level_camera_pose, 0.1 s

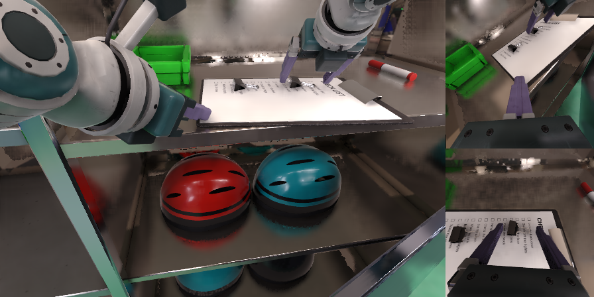R 161 126 447, 6 66 75, 100 0 -8, 73. L -31 133 298, 35 47 81, 82 26 -51, 0. Head -54 33. Camera 996, 0 55 84, 100 0 0
R540531362506566575600500492073 L492533324535547581582526449000 E500500

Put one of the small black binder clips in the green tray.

R540533363506566575600500491033 L492534324535548580582526449000
